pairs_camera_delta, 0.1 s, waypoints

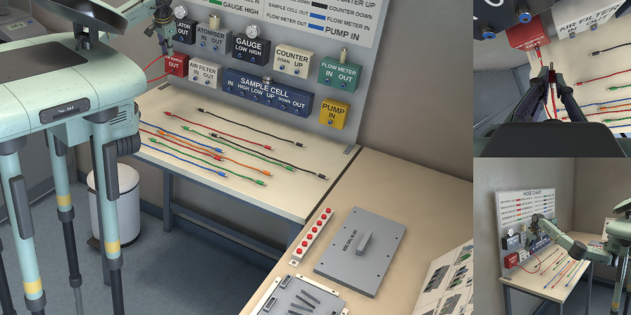R -266 -418 1992, 2 61 79, 65 59 -47, 12. Base. Camera 984, 8 -84 -54

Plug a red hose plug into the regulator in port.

position x=-28 y=-43 z=+8 rotation rx=+3.0 ry=-10.9 rz=-4.7 grip=-12 | base forward=+0 left=+0 turn_left=+0.0
